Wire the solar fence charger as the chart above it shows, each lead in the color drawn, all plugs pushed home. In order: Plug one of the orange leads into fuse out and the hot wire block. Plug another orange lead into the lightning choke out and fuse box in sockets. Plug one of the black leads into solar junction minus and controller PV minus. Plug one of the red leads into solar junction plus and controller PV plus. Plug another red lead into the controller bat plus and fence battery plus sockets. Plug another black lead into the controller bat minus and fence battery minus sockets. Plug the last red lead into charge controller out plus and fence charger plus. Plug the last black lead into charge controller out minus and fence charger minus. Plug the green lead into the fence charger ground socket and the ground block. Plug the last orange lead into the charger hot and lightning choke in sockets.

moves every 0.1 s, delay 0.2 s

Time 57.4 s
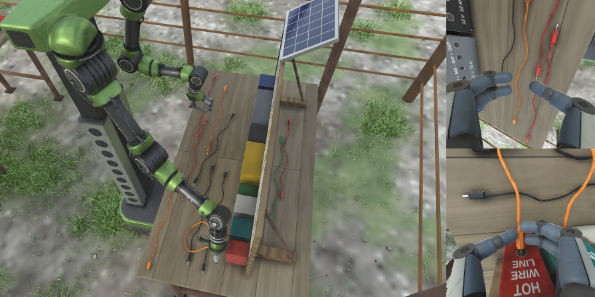C556 R497840346502600509513490599005t500487627i512508630m488511631e432754408 L478822523537592490409538516024t500521629i512480631m488480630e390759549

R499500501
R502499500
R505499500
R506499500
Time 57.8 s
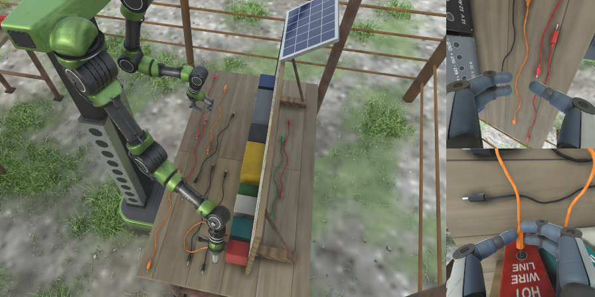C556 R496840346502600510513490599005t500487627i512508630m488511631e432754408 L478822523537592490409538516024t500521629i512480631m488480630e390758549

R506498500
hold
hold
hold
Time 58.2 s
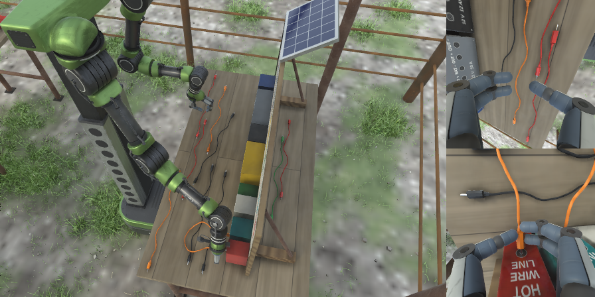C556 R498840346501600510513490599005t500487627i512508630m488511631e434753407 L478822523537592490409538516024t500521629i512480631m488480630e390759549

R501498499
hold
hold
R501498500
